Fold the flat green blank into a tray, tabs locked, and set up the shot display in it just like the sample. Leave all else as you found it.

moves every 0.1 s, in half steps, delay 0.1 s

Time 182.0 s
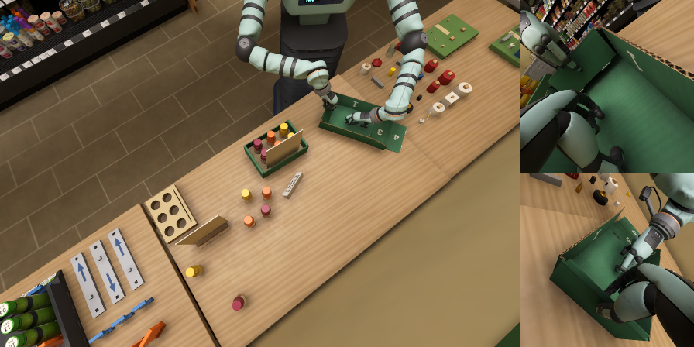C571 R562726402487599506589515458001t513537604i513564605m505537556e479675435 L595740386500600500596500472028t512489590i513433591m505464563e643686443

R500500500499500496500t503525487i502479494m500500499
R494508503489500475500t503526487i502478494
R487514504477500452500t504526486i503477494m500500499
R486514506476500448500t504526485i503476493 Li500503501
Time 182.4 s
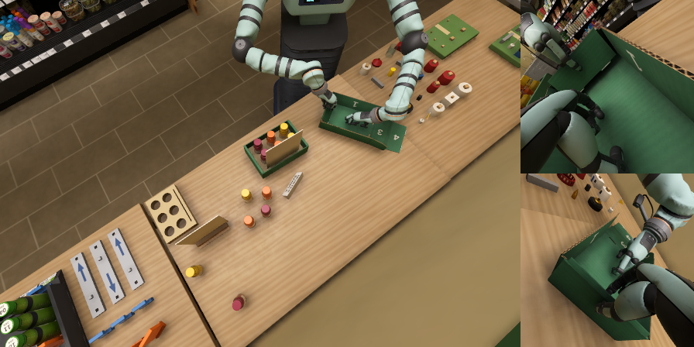C571 R561727402500600500590500457000t512539604i513563605m505537555e475678438 L596740386499600500596501472028t512489590i513433591m505464563e643686443

R489514503480500455500 Lt500501500
R497514500489500477500t504522487i503471490m500500499
R501516499500500500500
R504518499508500517500t503521487i502469489m500500498
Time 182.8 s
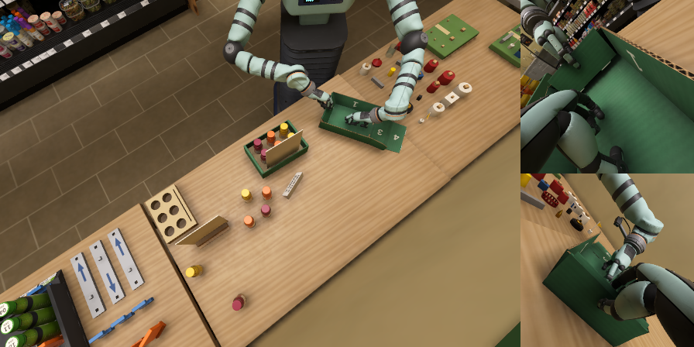C571 R560728403525596487587472459000t513544602i515565606m505538555e464691449 L595740386500600500596500472028t512489590i513433591m505464563e643686443

R506522497514500528500
R506526497517500531500t503523486
R503530497516500530500 Lt501501500i500501502
R503534497516502530500
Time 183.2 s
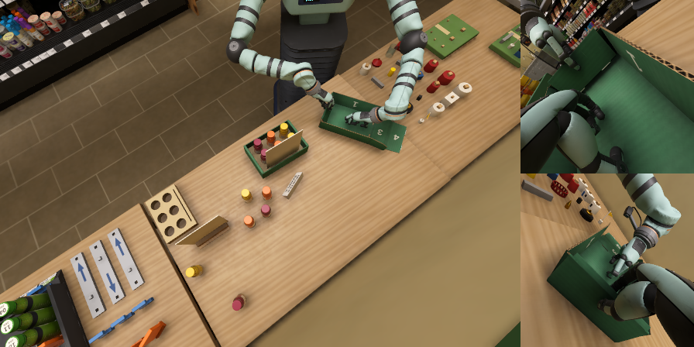C571 R560728403508600496590491458000t513543602i511564605m506538551e468685443 L595740386500600500596500472028t512489590i513434591m505464563e642686443

R500538497516502530500
R499542499513500524500i505473491
R499544499508500517500 Lt502500500i500500501
hold
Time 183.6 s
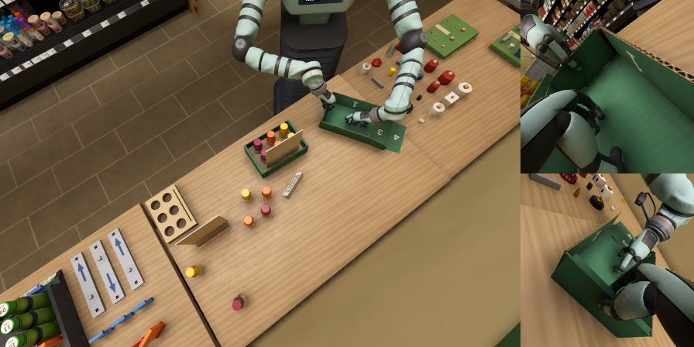C571 R561728402493600502590507457000t513542602i514560605m506538549e475679438 L595740386500600500596500472028t512489590i513434591m505464563e642686443

R503502494500500500500 L501502496500500500500i500499501
Lt503501500i500499502
hold
R500502503503500503500
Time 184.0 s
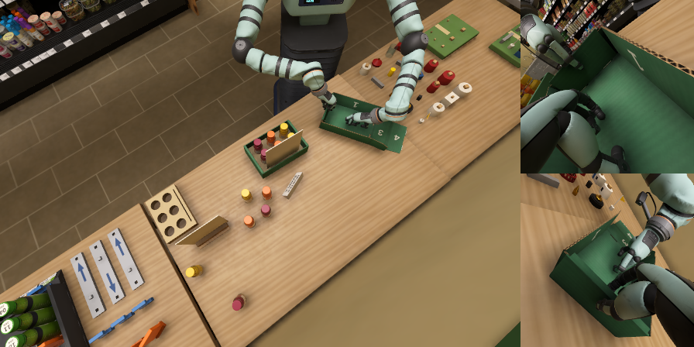C571 R561727401493600502590507457000t514542603i516559605m505538552e475678437 L596740385499600500596500472028t514489590i514434592m505464563e643686443

L501504504i499497501
hold
R500504503t501519490i500482495 L501510504
R499506504503500500500t500514493i499487497 L501518504t499500500i499496501
R499508504t500511495i499490498 L501522504
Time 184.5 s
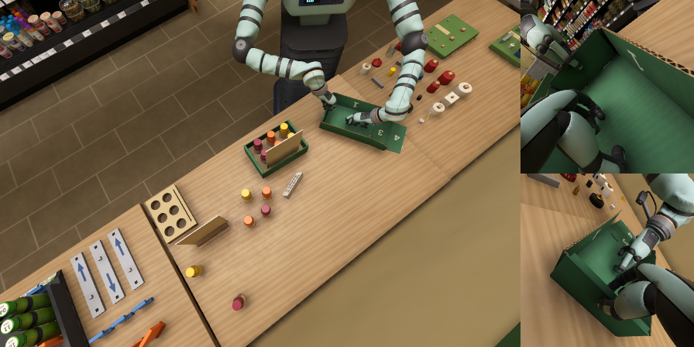C571 R561727402493600502590508457000t514542603i515560605m505538553e475678437 L596740385499600499596501472027t514489590i513434591m505464563e643686443

R497512503t501508497i500492498 Li499496501
R497516500t501506498i500493499 L500522503
R497522500t501504498i501494499 L500522503503500500500i499496502
R496526501t501504498i501496499
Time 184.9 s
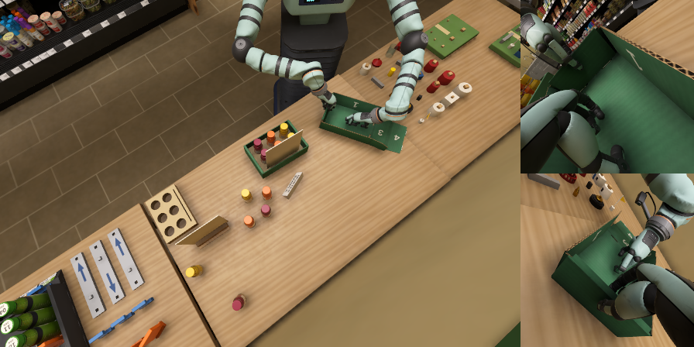C571 R561727402493600503590507457000t512542603i513562605m505538552e475678438 L596740385500600499596500472027t514488590i513433591m505464563e642686443

R496530501504500504500 Li499496502
R496534501504500507500i500498500 Lt499502501
R496536501506500508500t501505499
R496538501t501505498 Li499495502
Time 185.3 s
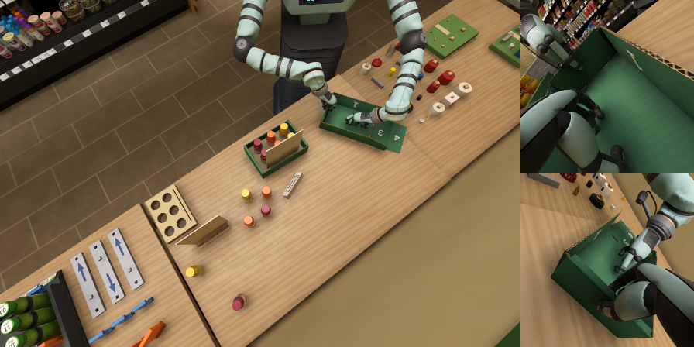C571 R561728402492600503590508457000t512540603i514561605m505538550e476678437 L596740385499600499596500472027t513488590i513433591m505464563e642686443

R496540501
R494540503t501506498i500499500m500500504
R494540503
R493542501 Lt499502500
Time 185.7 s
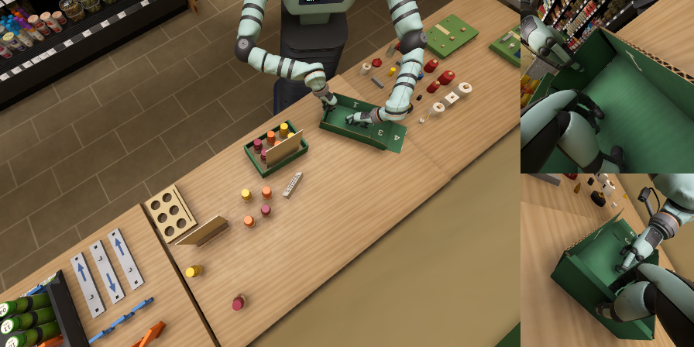C571 R562729402491600503590509457000t512537604i513560605m506538549e477678437 L596740386500600499596500472028t513489591i513433591m505464563e642686443

hold
R492540503
hold
Rm500500506
Lt500502501
Li499495503
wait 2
R492538503506500506500t502515494i501491498 Li499494502
R493534501507500510500t503525487i502481494
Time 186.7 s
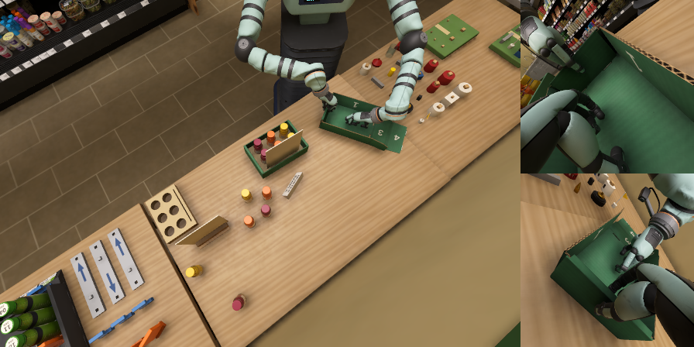C571 R562729402491600503590510457000t512537605i513560605m506537548e478678437 L596740386499600499596500472028t513489591i513433591m505464563e642686443

R494530503510500513500t505530482i503476491
R494526503510500516500m499500505
R493524501511500517500t505533483i504474490
R493522501511500517500m500500504
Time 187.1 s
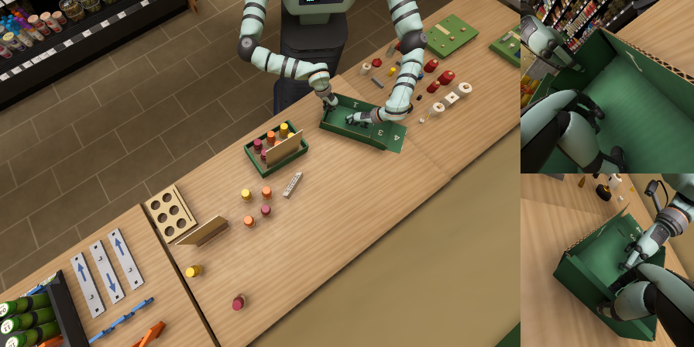C571 R562729402482598507589519458000t512539604i513559604m506538549e481676435 L596740386499600499596500472028t513489591i513433591m505464563e642686443

R493520501507500513500
hold
hold
Lt499502500
hold
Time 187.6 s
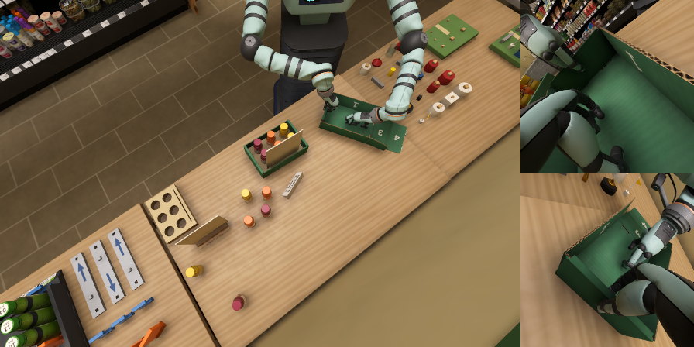C571 R562728402477597510588525459000t512540604i513557604m506538549e484674434 L596740386499600499596500472028t513489591i513432591m505464563e642686443

Li498494502
Lt500502500
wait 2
R494524500t504527486i503481493
R494528500503500500500t504524489i503484495
R494530500t503521490i502487496
R494532500503502500500t503520491i502489497
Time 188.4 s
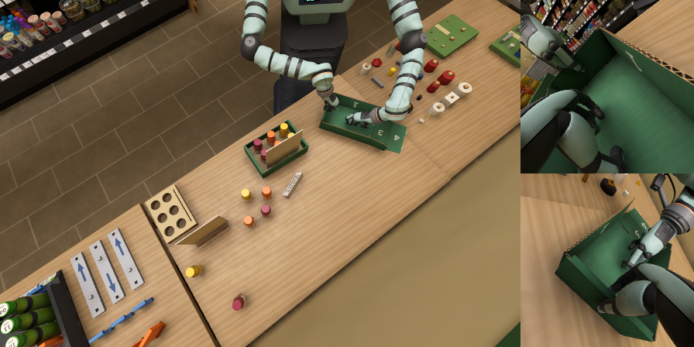C571 R562729402478597509588524459000t512540605i513556604m506538549e484674434 L596740386499600499596501472028t513489590i513432591m505464563e642686443

R494534500501502499500t503519492i502490497
R496536499503500497500t503518493i502492498 Li498493503
R496536499t503517493
R496538499503500500500i501494499
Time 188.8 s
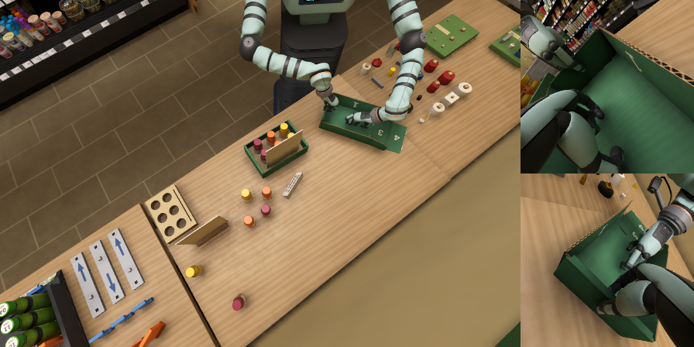C571 R562729402481598508589520458000t512538605i514555604m506538549e482675435 L596740386499600499596501472028t512489590i513433591m505464563e642686443

R497538500501500499500 Lt501502501
R497538500503502497500t502518493
hold
Ri500496499
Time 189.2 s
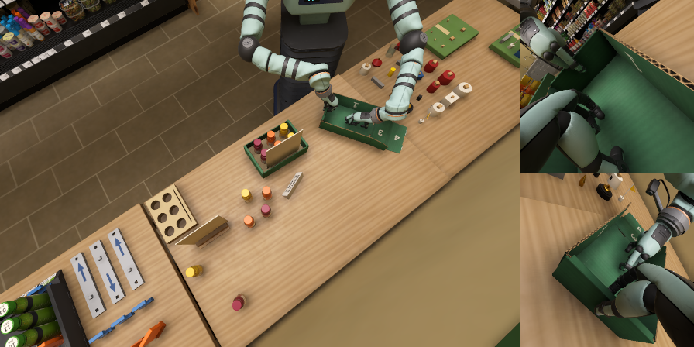C571 R562729401484598506589517458000t512536605i514554604m506537548e482677435 L596740386499600499596501472028t513489591i513433592m505464563e642686443

hold
R497536500504500501500
Lt500501500i498492502
Rt503518493
Lt501501500
R497530500t504527488i502488496 L500514500
R499520501t505535482i503480492 L500502500t501501500
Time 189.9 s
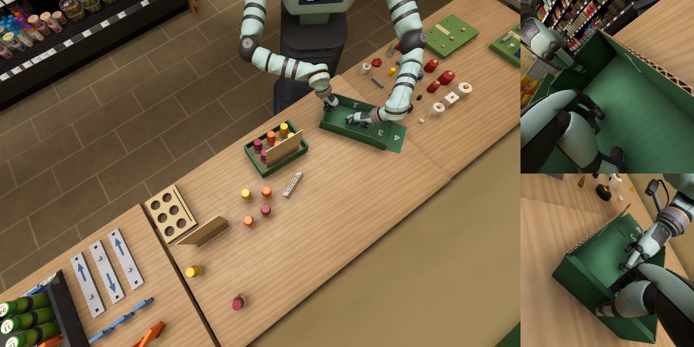C571 R562730401484599506589517458000t512536605i513554604m506537548e482677435 L596740386499600499596501472028t512489590i513433591m505464563e642686443

R499512501t505536481i503480491 L501486499
R499506501 L501472501t501500500i499494501
R500504503t506535481 L503454506t500499500i501503499
L506440506i501506498
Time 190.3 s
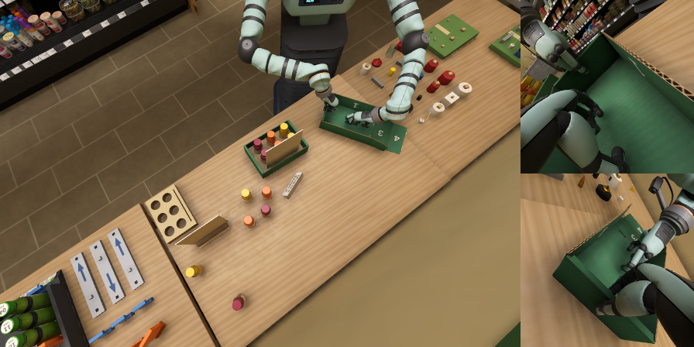C571 R563729401484598507589518458000t512537605i513553604m506538549e481676435 L596737385499600500596501472033t513490591i512425594m505464563e644685443

R493506501501498501500i504479491 L510434510501498499500i501506498
R486506500501496501500 L514436520501496499500
R473506496501492501500 L523446528501494499500i500502500
R462506493503488500500 L531456537501492501500i500501500
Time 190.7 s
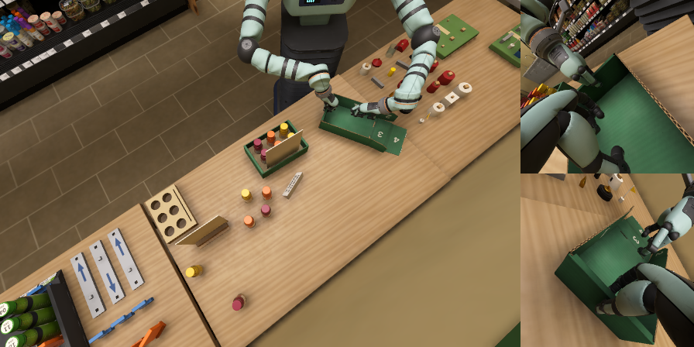C571 R562729401483598506590518460000t512538605i514554604m506538550e480676435 L598724388500600500596500474029t513489591i513431591m505464563e651679444

R453506490503486500500 L537466542501490501500
R448506487504484501500t505533482i503478490 L540474545503488500500
R445506484504482501500 L542484548501488499500
R445506484503482500500 L544494550500488500500
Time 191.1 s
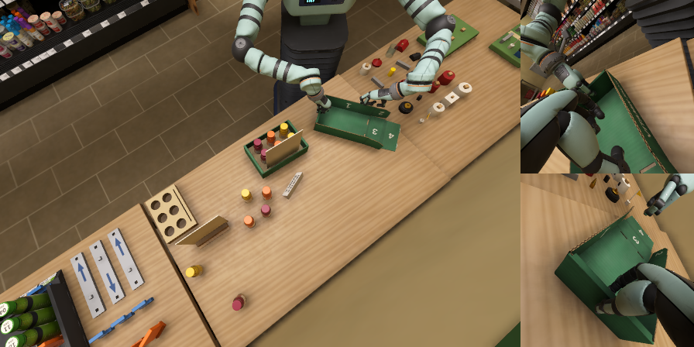C571 R553729399483598505594518469000t513539605i513555604m506538550e474676437 L606715396500600500598500481028t513489591i513432591m505464563e664676452

R448504484501482501500 L544500550501488501500
R452504486501484501500t503532483 L544504550503488500500
R462504490501486501500 L537504542503490500500
R472504494503490503500 L528502534501494501500
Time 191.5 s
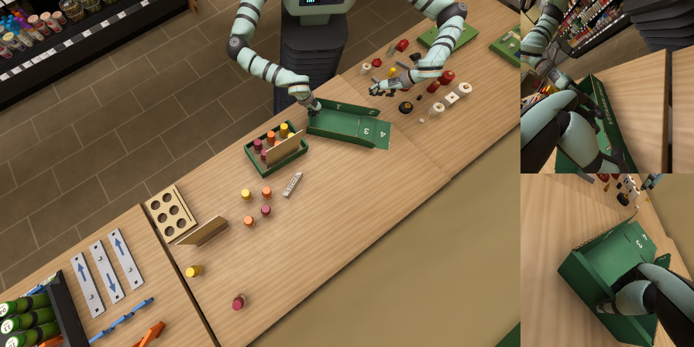C571 R543729395483598503597517482000t513539605i513555604m506538550e469676439 L616715407500600500600500490028t513489591i513432591m505464563e675674464

R482504496 L516500521500496500500
hold
R493506499501500501500 L499500501
R494504500
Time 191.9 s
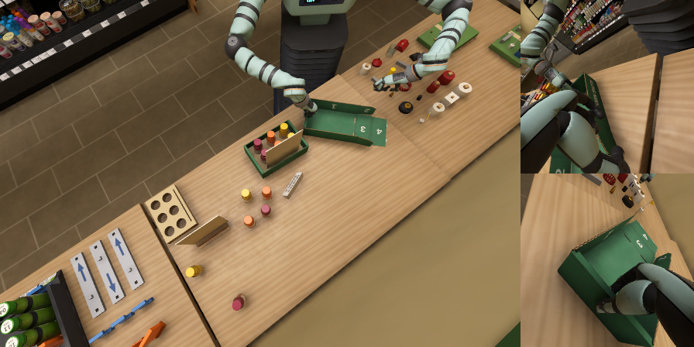C571 R539729394482598502597518487000t513539605i513555604m506538550e468676440 L621715412500600500600500494028t513489591i513432591m505464563e679672470

hold
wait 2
L497496503
hold
L497498503
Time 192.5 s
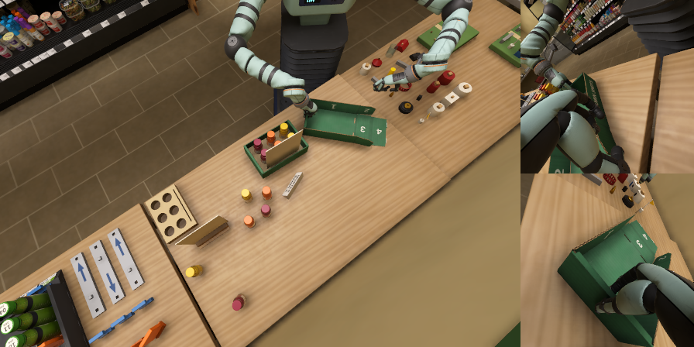C571 R539729394482598502598518487000t513539605i513555604m506538550e468676440 L621715412500600500600500494028t513489591i513432591m505464563e679672470

hold
hold
R496504501501498501500
R494502503501494501500t502531483i504476489
R494502503501490501500
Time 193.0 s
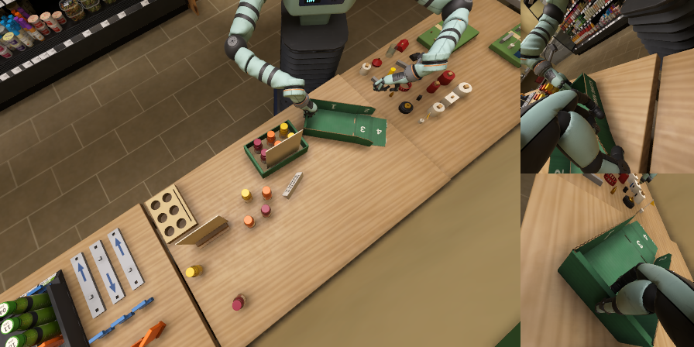C571 R539729394482598502598518488000t513539605i513555604m506538550e468676440 L621716412500600500600500494028t513489591i513432591m505464563e680672470

R496502504501488501500
R497502503501490501500
R497502503503492500500
hold
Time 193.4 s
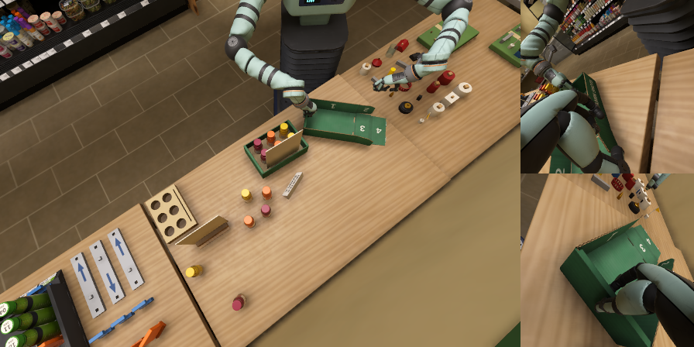C571 R539729394482598500598518496000t514540605i515556604m506538550e468676440 L620716412500600500600500494028t513489591i513432591m505464563e680672470

R497504503
hold
hold
R500504503503506500500t500516494i501487496m500500501 L483500489500504500500
R500504503501512499500t500499500i500499500 L465502476500510500500
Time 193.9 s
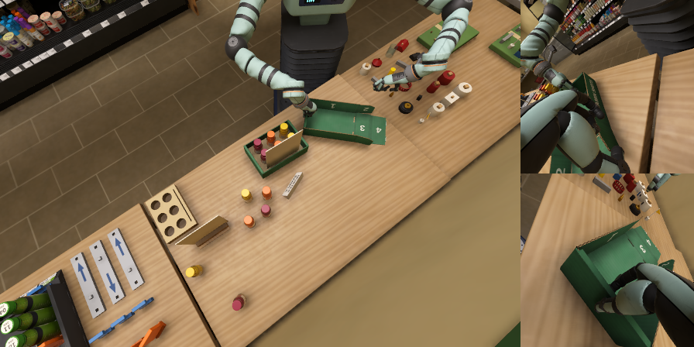C571 R539729394483598500598517496000t514539605i515556604m506538551e468677440 L620716412500600500600500493028t513489591i513432591m505464563e680672470

R499502501501516496500i500501500 L452506466500514500500
R496500501501518493500t500499500i500502500 L444508460500516500500
R496496501500518492500t500500499i500503500 L438506457500518500500
R497494503499516490500t500499499i500503500 L439508459499518499500
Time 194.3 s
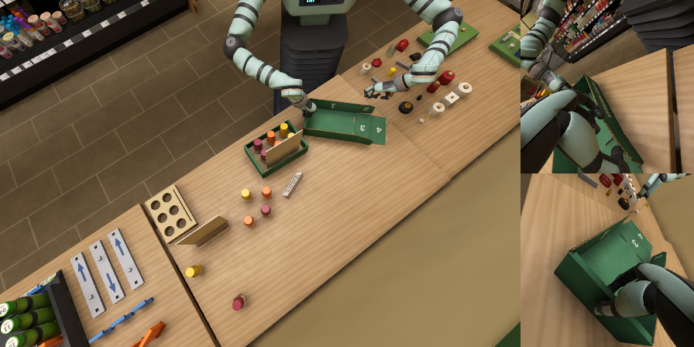C571 R539729394487599502598513484000t514535606i515557604m506539551e466677441 L609718403500600501598500482028t513489591i513432591m505464563e671676460

R499488501499508487500t500489498i500510501m500500503 L446520463499516499500
R500484503499502487500t499474497i499516501m500499505 L455532472499512499500
R500476503499500490500t499473499i498520501m500498507 L473540484497506500500
R500466503497500492500t499480500m499499505 L493544499
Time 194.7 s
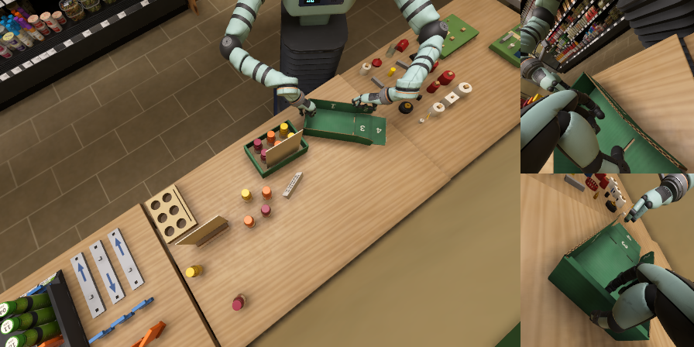C571 R539727394496600502598504478021t513521604i514570606m506538555e463678443 L598724396501600501596500471028t513489591i513432591m505464563e658680449

R504456501i499507500m499500505 L503528514
R508452503i500500499m500500504 L504510524500500500500
R518468504i500497499 L506502531
R531488503i500496499 L506498534
